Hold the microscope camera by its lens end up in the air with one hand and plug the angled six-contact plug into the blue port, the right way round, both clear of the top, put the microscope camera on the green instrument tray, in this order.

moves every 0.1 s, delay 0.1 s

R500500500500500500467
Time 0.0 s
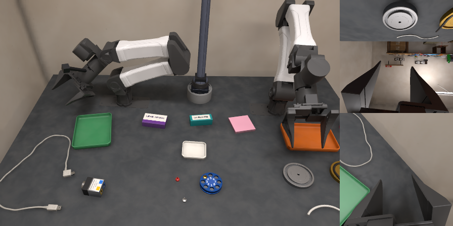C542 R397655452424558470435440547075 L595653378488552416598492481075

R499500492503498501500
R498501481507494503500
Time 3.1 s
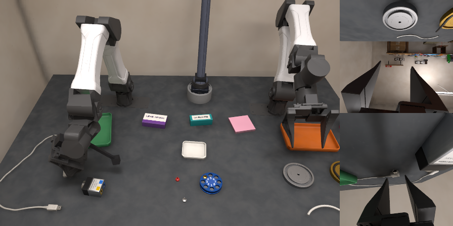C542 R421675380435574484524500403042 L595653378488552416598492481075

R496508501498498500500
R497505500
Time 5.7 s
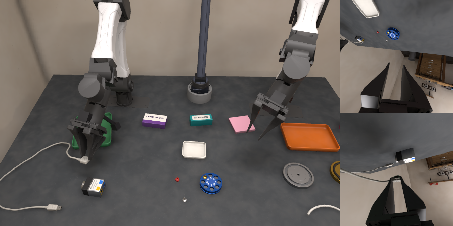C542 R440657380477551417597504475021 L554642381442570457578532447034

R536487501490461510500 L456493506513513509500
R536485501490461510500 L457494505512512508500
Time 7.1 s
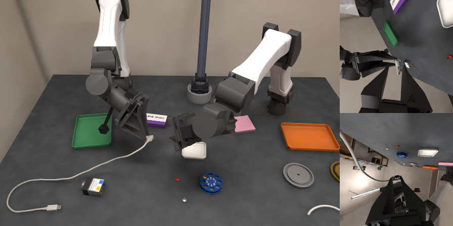C542 R485645389580542456524544586021 L500642388418545535525583450034

L493501501
L496501501502501501500
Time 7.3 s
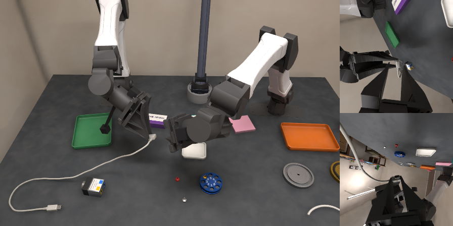C542 R486645389580543458522545587021 L499642388418544537523584451034

hold
hold
L491510501504500501500
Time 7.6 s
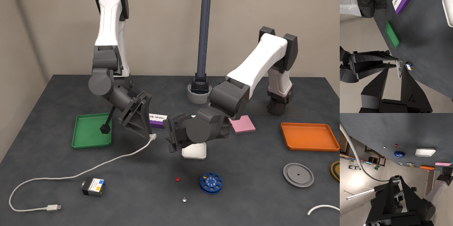C542 R486645389580543458522545587021 L498642388418544537523584451034

L485517501507499501500
L480521501508498501500
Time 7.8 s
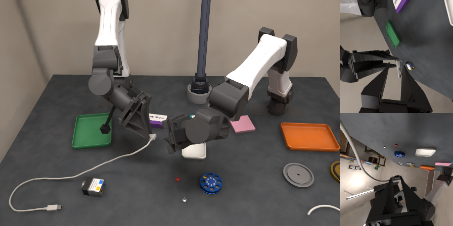C542 R486645389580543458522545587021 L497643388417543537522585452034

L478521503509498500500
L479517503508498500500
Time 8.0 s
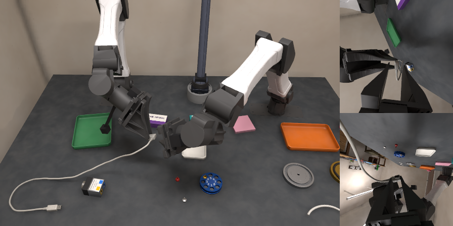C542 R486645389580543458522545587021 L493646388416541537522587456034

L482514504507499500500
L486512505506499500500
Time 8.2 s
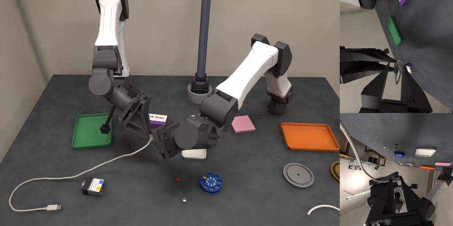C542 R486645389580543458522545587021 L490648388416539537523589459034

L486512505505500500500
L486511506504501501500
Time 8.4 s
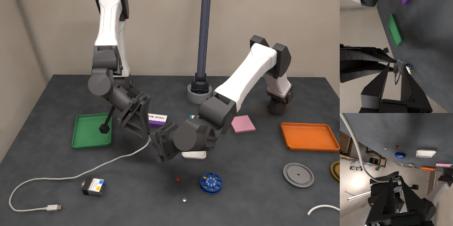C542 R485645389579544457523545587021 L489648387415538537524590463034

L487510507502501501500
R509492501498495497500
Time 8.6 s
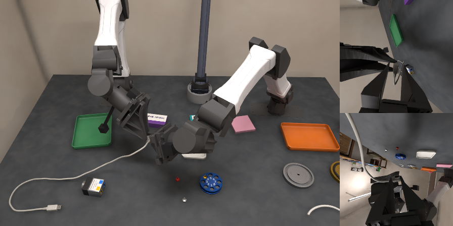C542 R485646389578545456523544587021 L488649388415536538524591466034

hold
hold
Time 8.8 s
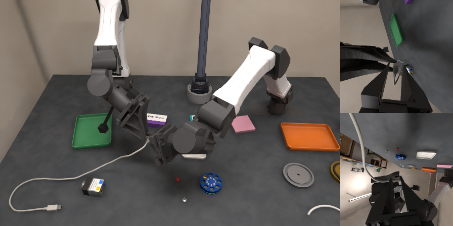C542 R484646389578545456524544587021 L488649387415536538523591466034

L490508507499502500467
hold
L490508506
